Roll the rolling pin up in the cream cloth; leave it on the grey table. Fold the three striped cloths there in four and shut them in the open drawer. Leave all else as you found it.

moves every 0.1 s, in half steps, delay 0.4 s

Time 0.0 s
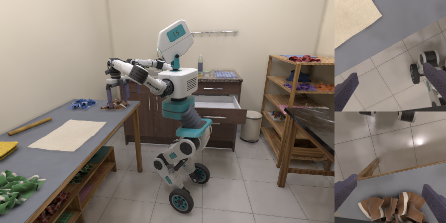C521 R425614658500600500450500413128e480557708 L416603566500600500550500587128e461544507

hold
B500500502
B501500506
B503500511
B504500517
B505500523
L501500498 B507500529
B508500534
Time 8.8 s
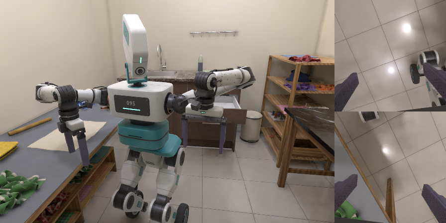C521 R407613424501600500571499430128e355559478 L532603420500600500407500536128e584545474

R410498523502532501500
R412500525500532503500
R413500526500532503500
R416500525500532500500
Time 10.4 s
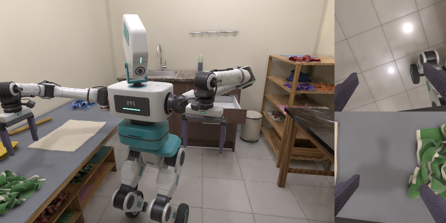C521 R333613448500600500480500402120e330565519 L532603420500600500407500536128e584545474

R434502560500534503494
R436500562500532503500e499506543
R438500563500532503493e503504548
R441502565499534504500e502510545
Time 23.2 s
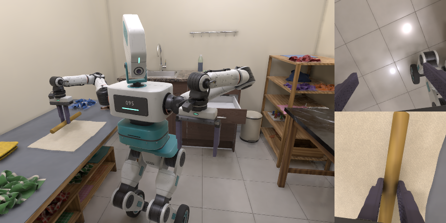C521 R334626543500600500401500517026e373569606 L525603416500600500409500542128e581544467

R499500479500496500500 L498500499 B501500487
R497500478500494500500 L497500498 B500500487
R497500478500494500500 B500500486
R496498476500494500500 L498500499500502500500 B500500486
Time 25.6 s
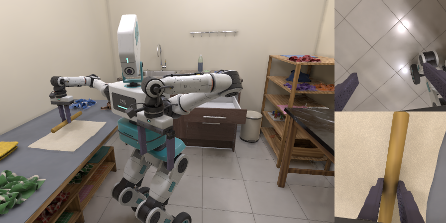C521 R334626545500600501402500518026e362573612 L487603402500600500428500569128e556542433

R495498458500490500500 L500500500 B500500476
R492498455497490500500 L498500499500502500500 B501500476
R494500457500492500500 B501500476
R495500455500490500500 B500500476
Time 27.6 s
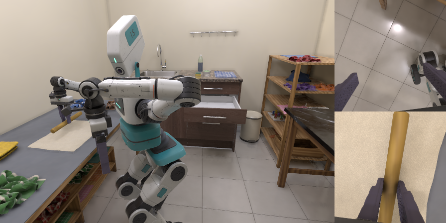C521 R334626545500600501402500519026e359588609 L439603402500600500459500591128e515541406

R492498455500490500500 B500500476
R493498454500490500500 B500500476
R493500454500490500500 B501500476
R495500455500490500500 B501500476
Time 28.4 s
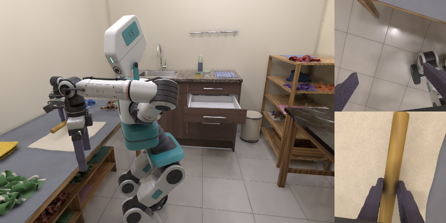C521 R334626544500600501402500517026e362588606 L421603407500600500473500596128e497541399

R495500458500490500500 B501500478
R495500458500490500500 L503500500 B500500478
R495500458500492500500 B500500478
R494498459499492502500 B500500479
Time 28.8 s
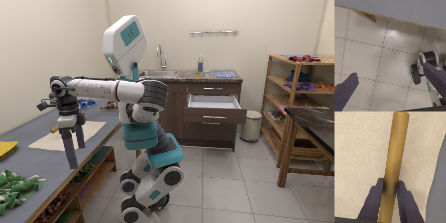C521 R334625543500600501402500518026e365588605 L414603410500600500480500598128e488542397

R494500459499490502500 L500500500500498500500 B500500480
R495500461500490500500 L501500498 B500500480
R497498462500492500500 B501500480
R496498463500492500500 B501500480
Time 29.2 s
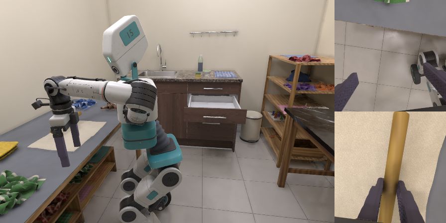C521 R334625543500600501402500517026e367587603 L406603414500600500487500599128e479542395

R496500463500492500500 L500500500 B500500481
R496500463500492500500 L503500500 B500500481
R494498465500492500500 B500500482
R494500465499492502500 L501500498 B500500483
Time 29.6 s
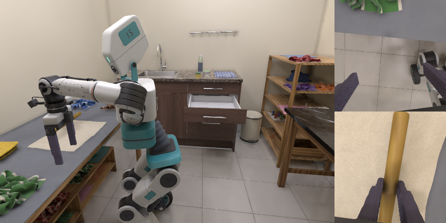C521 R334625542500600501401500517026e370586602 L399603417500600500492500600128e472542395

R496500466499492502500 B500500483
R498498468500494500500 L504500498 B501500483
R496498469500494500500 L503500500500498500500 B501500484
R496500469500492500500 L501500498 B500500485
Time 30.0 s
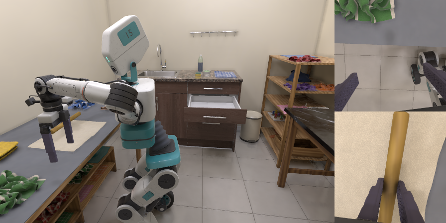C521 R334626542500600501401500516026e372585600 L394603421500600500498500600128e464542394

R498500470500494500500 L501500498 B500500486
R497498472500494500500 L502500497 B500500486
R495500473500494500500 B500500487
R497500475500494500500 B500500487
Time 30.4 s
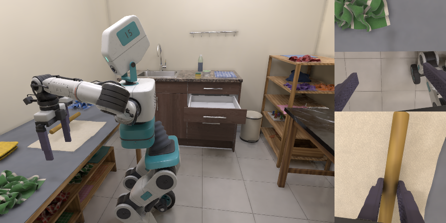C521 R334626541500600500401500516026e374584599 L389603424500600500502500600128e458543394

R497498475500494500500 L503500500 B500500488
R497498478500494500500 B500500488
R497498478 L501500498502498501500 B500500489
R498500480499496502500 L501500498 B501500490
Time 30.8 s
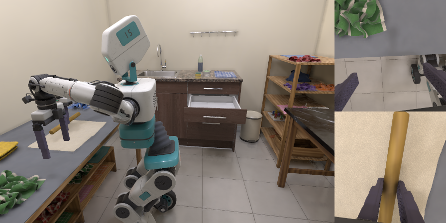C521 R334626541500600501401500515026e376583597 L386603427500600500506500600128e453543394

R499500479500494500500 L502500497 B501500491
R498500480500496500500 L504500498 B500500491
R498498483500496500500 B500500492
R498498486 B500500493
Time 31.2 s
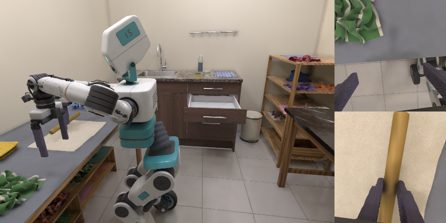C521 R334625540500600500401500515026e378582595 L382603430500600500509500600128e449544395

R497500485500498500500 L501500498 B500500494
R498500483500496500500 L502500497500498500500 B500500494
R500500487 L502500497 B500500495
R499500492500498500500 L501500498 B500500495
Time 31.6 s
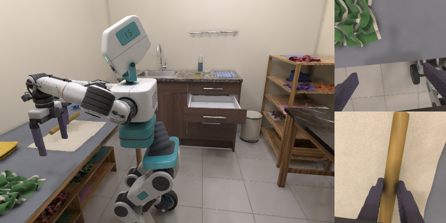C521 R334625539500600500401500514026e380581594 L381603431500600500512500599128e446544395

R499498492500498500500 L501500498 B500500496
R499498492 L502500497 B500500497
R499500492502498501500 L504500498
R499500494 L504500498 B500500499
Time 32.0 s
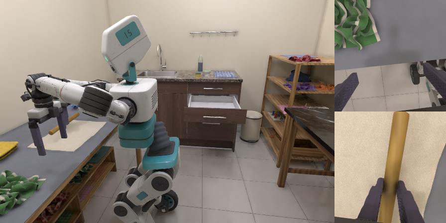C521 R334626539500600500401500514026e380580593 L379603432500600500512500599128e444545395

R499498494 L502500497498498499500
hold
hold
hold
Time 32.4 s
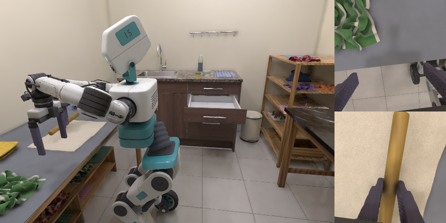C521 R334626538500600501401500513026e381580591 L379603433499600500513500599128e444545395

R508500499
R518504496e503498515
R527506495e502492520
R532506495500502500500e504488524
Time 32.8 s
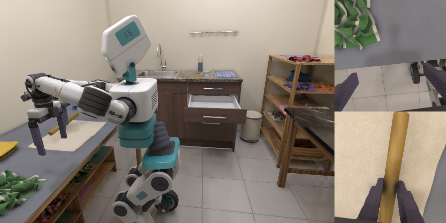C521 R333626537500600501401500513026e381580591 L379603432500600500512500599128e444545395

R536506493e504486524
R541508494498502499500e504484524
R542508492e506484525
R541510494e504496518
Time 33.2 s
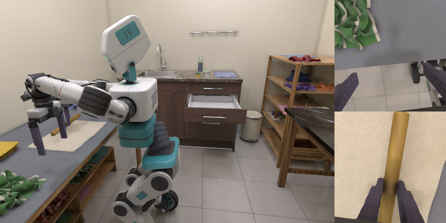C521 R337626537500600501401499513026e381579593 L379603432500600500512500599128e444544395

R536508493e503502512
R533510493
R527510495
R521510496498502499500
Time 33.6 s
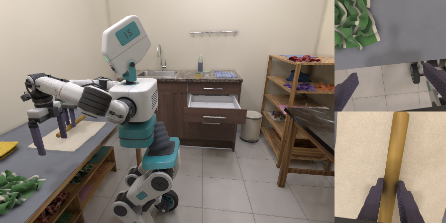C521 R347629535499600500401499514026e382576599 L379603432500600500512500599128e444545395

R514512498
R508512499501500498500
R507512498
R507514498
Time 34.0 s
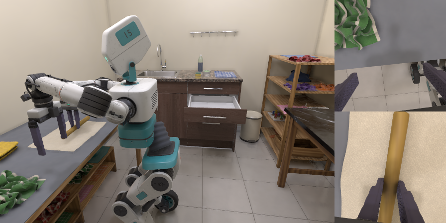C521 R353631534499600500401499515026e383577601 L379603432500600500512500599128e444545395

R507516498
R506516499
R506514499
R506512499
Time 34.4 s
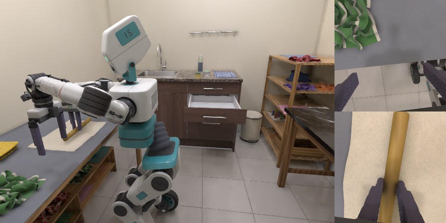C521 R355633533500600500401500515026e383579602 L379603432500600500512500599128e444545395

R503510500
R500508500
R500506500
R500504500
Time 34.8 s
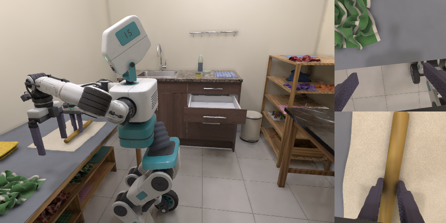C521 R356637533500600500401500515026e383581602 L379603432500600500512500599128e444545395

R500502500
R500502500
R500502500
hold
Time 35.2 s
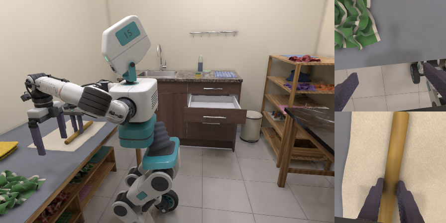C521 R357639533500600500401500515026e383582602 L379603432500600500512500599128e444545395

hold
R500502500500500500510
R500502500500500500503
R500500500502500501511
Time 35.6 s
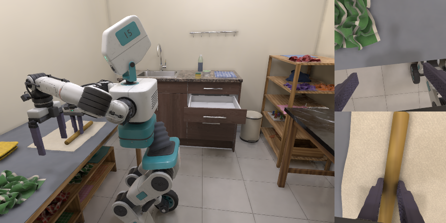C521 R357639533500600500401500515026e383582603 L379603432500600500512500599128e444545395

hold
hold
hold
hold
hold
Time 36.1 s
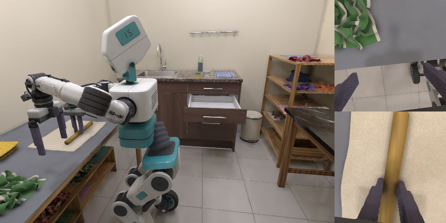C521 R357640533500600500401500515032e383582603 L379603432500600500512500599128e444545395

R502498501
R502492501
R502486501500500500503
R502478501
R502474504
R503472505
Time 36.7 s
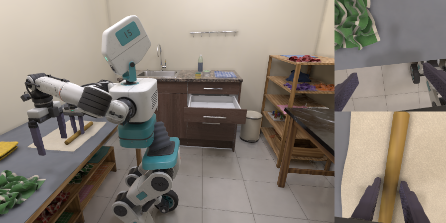C521 R357639533500600500401500515037e383582603 L379603432500600500512500599128e444545395

R503474502
R502478501e502478501
R502486501e502478501
hold
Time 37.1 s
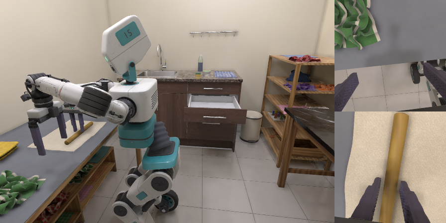C521 R357635534499600500401499515037e383580603 L379603432500600500512500599128e444545395

hold
hold
R508502509
R515504520500500500496
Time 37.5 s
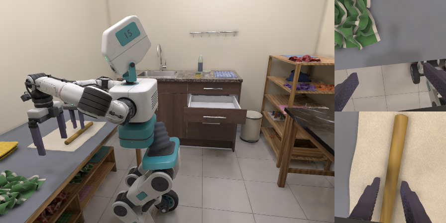C521 R358630534500600500401499515040e383576603 L379603432500600500512500599128e444545395

R520506526
R525508530500500500494
R530508534
R533508536
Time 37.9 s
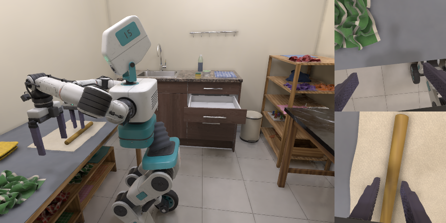C521 R358630535500600500401500515040e384576604 L379603432500600500512500599128e444545395

R535510540
R535510540500502497496
R535510540
R531510538
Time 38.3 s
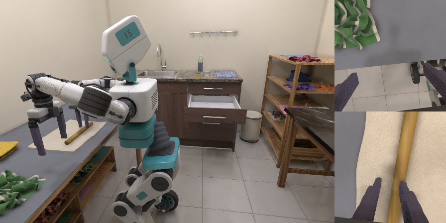C521 R363632540499600500401499515035e386577612 L379603432500600500512500599128e444545395

R528508535
R526506531501500498497
R521506525
R516506518
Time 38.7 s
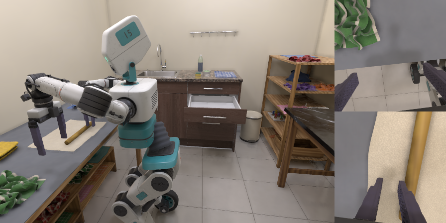C521 R370634549500600500401500516030e391579622 L379603432500600500512500599128e444545395

hold
R503500502
hold
hold
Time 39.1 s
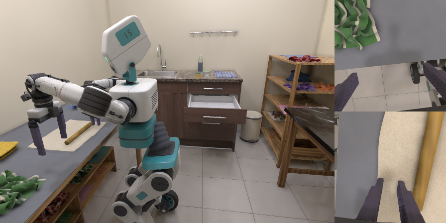C521 R377636557500600500401500516027e395580629 L379603432500600500512500599128e444545395

hold
L500502500
L500506500503502500500
L498510503507502501500
L495516503512504501500
L494522508514506501500e495548478
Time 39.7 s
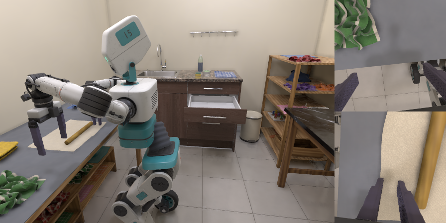C521 R378636558500600500401500516027e396580630 L379603432500600500512500599128e444545395

L493530512517510501500e487558477
L489534520520514501500e485564478
L486536530522516502500e476570481
L482540542522520502500e467576484
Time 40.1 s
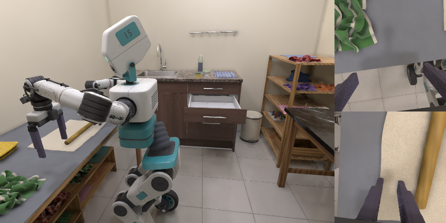C521 R378636558500600500401500516027e396580630 L379606433500600505514496599128e444549393

L479540555522526502500e452580490
L478538567520532503500e440578496
L478536579519536505500e432578505
L478530589518540506500e422568515
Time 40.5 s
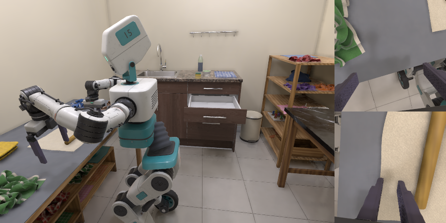C521 R378636558500600500401500516027e396580630 L376614439500598522526479594128e440563388

L481526598515544507500e411556529
L484518604508548509500e405540537
L491514605504550511500e402526547
L495508603502552514500e403510556
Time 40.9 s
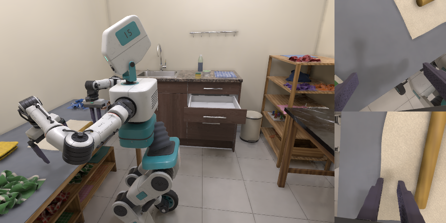C521 R378636558500600500401500516027e396580630 L371622454505593536549466581128e428580388

L500506597497552513500e407496559
L502504588493552515500e413482569
L505502578489550517500e421472570
L508504567488546518500e434466568
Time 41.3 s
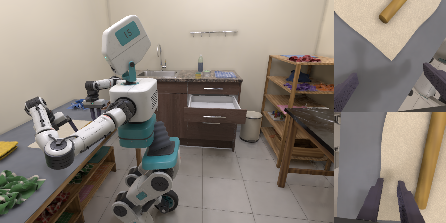C521 R378636558500600500401500516027e396580630 L368626474512592538574466559128e407590396

L507504556485542519500e444458565
L505502545484538518500e454452565
L503504535482532516500e463454560
L502504527484528513500e472462552
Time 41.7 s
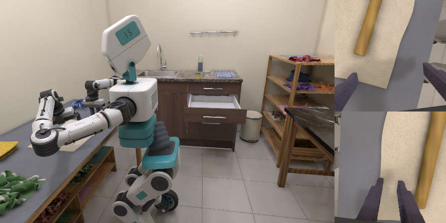C521 R378636558501600500401500516027e396580630 L369627495515596525595480522128e387587411

L499502520487522513500e482464539
L500500513490518510500e488470531
L501500508492512507500e491482524
L499500504496506505500
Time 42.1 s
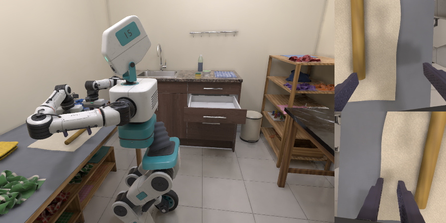C521 R378636558500600500401500516027e396580630 L370628505507599508600493497128e376577425

L499502502
hold
L500500500500500500500
hold
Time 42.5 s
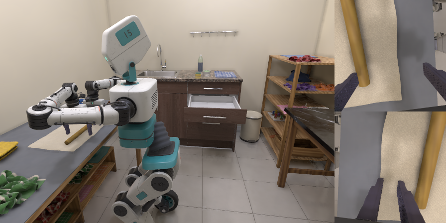C521 R378636558500600500401500516027e396580630 L370628507501600500599499485128e373571432

L500500500500500500485
L502504501
R500502500 L500510503500500500460
L500514503500500500471
R500504500 L500516503500500500465
R502504501 L500520503
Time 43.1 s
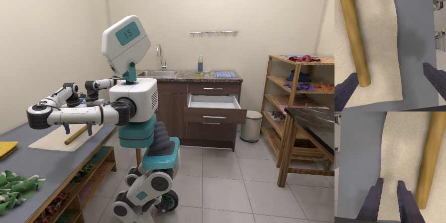C521 R378636558500600500401500516027e396580630 L370628507500600500599500484128e373571433

R502504501 L500520503500500500471
R500504500 L500520503
R501504498 L500520503500500500489
R501504498 L502518501
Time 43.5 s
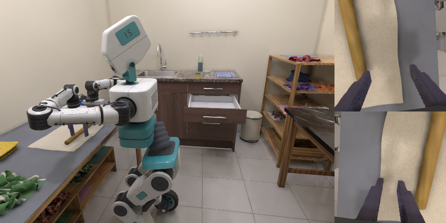C521 R378636558500600500401500516027e396580630 L370630508500600500599500484077e372572433

R500504500 L502516501
R500506500 L499514502
R500508500 L499512502
R500508500 L500510500
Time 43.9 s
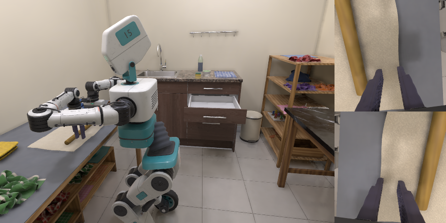C521 R378637558500600500401500516027e396581630 L370635509500600500599500484028e372574434

R500508500 L500510500
R500508500 L500510500
R500510500 L500508500
R500508500 L498506499
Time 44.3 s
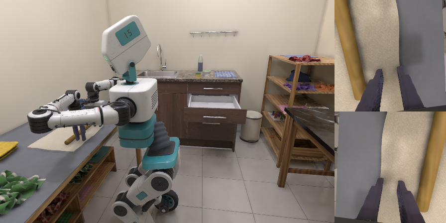C521 R378639558500600500401500516027e396582630 L370638509500600500599500484028e372576434

R502506501 L498506499
hold
R500500500
hold
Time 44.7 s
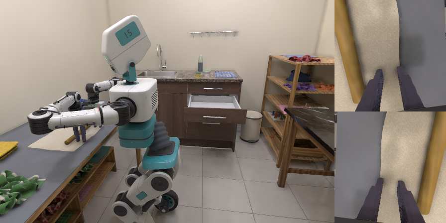C521 R378641558500600500401500516027e396583630 L370641509500600500599500484028e372577434

hold
R500500500
R500502500 L500502500
hold
R500502500
R500502500 L500502500
hold
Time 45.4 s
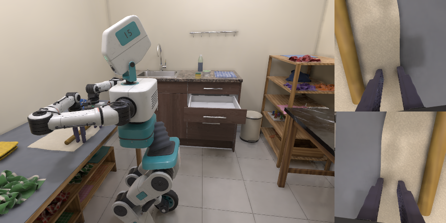C521 R378641558500600500401500516027e396583630 L370641509500600500599500484028e372578434

hold
R500502500500500500494 L500502500500500500495
hold
L500502500500500500493
L500502500500500500504
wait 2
R497502500500500500495 L497502500500500500497
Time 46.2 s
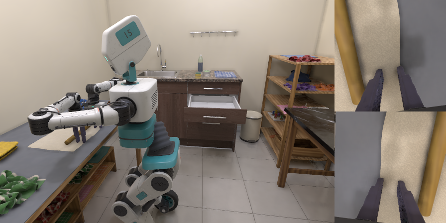C521 R378642558500600500401500516027e396583630 L370642509500600500599500484028e372578434

R494502501
R494502501500500500495 L494502501500500500490
R494502501 L493502502
R494502501500500503496 L493502502499500502497
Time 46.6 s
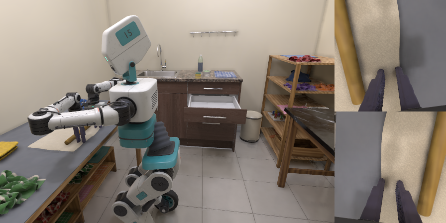C521 R379642558500600500401500516022e396583630 L370642509500600500599500484022e372578434

R493502502 L494502501
R493502502500500500497 L494502501500500500497
R492502501 L492502501e501494496
R492502501 L492502501502500501495
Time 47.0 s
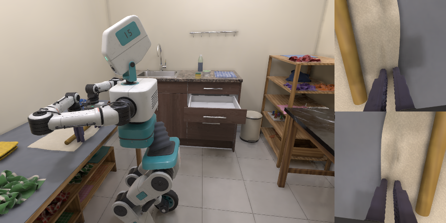C521 R378642558500600500401500516008e396583630 L369642509500600500599500484009e371578434

R493502502
R493502502 L494502501
L494502501
R494502501 L494502501
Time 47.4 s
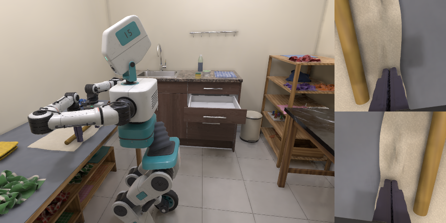C521 R377642558500600500401500516001e396583630 L368642509500600500599499484000e371577434

hold
hold
hold
R497498500 L497498500
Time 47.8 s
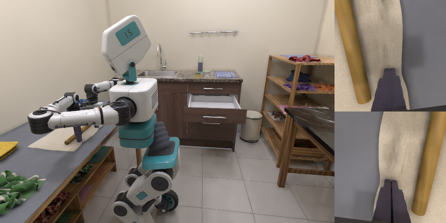C521 R376642558500600500401500516001e396583630 L367642509500600500599500484000e371577434

R496494502 L496494502
R494490501 L496490502
R494486501 L497486500
R494484501 L494484501
R496484502 L494484501
R497486500 L496486502
